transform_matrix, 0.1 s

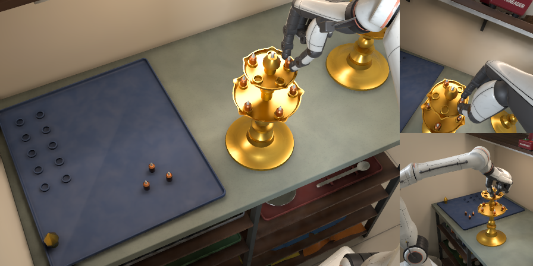R 489 -130 312, 13 26 -96, 96 -27 5, 4, tips 21 44 176, 24 77 178, 9 63 92, -15 60 82, -31 59 74. Base. Camera -40 506 1182, 46 -34 -82, -60 -80 -1
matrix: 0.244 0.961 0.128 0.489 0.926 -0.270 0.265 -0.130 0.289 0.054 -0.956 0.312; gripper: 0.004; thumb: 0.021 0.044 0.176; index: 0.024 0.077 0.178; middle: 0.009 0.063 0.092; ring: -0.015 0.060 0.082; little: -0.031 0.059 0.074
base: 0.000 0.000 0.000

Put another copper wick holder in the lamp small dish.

matrix: 0.244 0.961 0.129 0.487 0.926 -0.270 0.265 -0.129 0.289 0.055 -0.956 0.311; gripper: 0.000; thumb: 0.022 0.049 0.175; index: 0.024 0.072 0.177; middle: 0.009 0.063 0.091; little: -0.030 0.059 0.074
